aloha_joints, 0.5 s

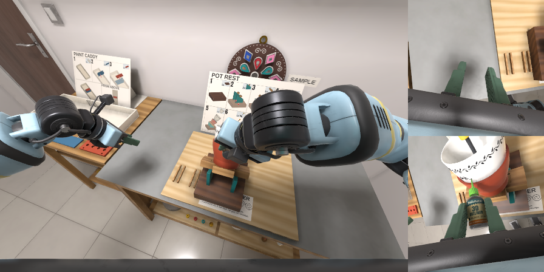R joints 103 32 -73 131 -118 96 115, 433 -67 1018, 45 18 -87, -30 -89 -34, 29. L joints 85 62 -63 116 -109 66 16, 526 249 955, 43 -32 -85, -59 -81 1, 34. Torso joints 434. Base. Head 0 47. Camera 178 0 1345, 68 0 -73, 0 -100 0
[1.492, 1.081, -1.095, 2.032, -1.898, 1.157, 0.277, 0.31, 1.799, 0.559, -1.276, 2.284, -2.054, 1.668, 2.008, 0.26, 0.434, 0.000, 0.000, 0.000, 0.000, 0.819]

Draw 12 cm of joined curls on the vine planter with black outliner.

[1.491, 1.080, -1.095, 2.031, -1.898, 1.157, 0.276, 0.31, 1.806, 0.561, -1.266, 2.279, -2.042, 1.672, 2.001, 0.24, 0.434, 0.000, 0.000, 0.000, 0.000, 0.818]
